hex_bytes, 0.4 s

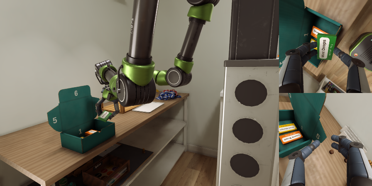R -214 196 1038, -85 52 -8, -37 -48 80, 29, tips 0 -24 145, 12 23 146, -12 23 146. L -182 266 854, -36 92 16, 91 38 -17, 39, tips 0 28 145, 12 -28 147, -12 -28 147. Base. Camera 407, -1 18 98, 100 3 0

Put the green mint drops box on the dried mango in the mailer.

8097FB7FF800800800C4080080080080080080080080080076B5CFA4991E935C2BCE6800800800800800800800800800800800800
